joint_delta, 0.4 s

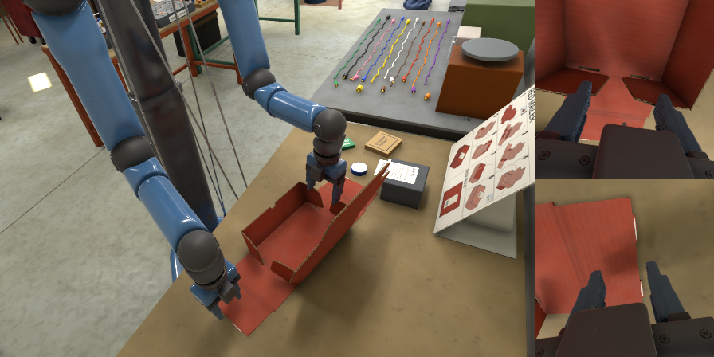R joints 11 9 80 4 -90 -13, 482 -275 37, 1 8 -100, 4 -100 -8, 50. L joints -14 10 89 1 -102 -75, 474 111 94, -5 0 -100, -100 -1 5, 74. Torso joints 787. Base. Camera 860 -445 763, -55 50 -67, 73 68 -9

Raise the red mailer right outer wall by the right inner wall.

R498505494499500503500 L505510455505512495490 T499 B500500500
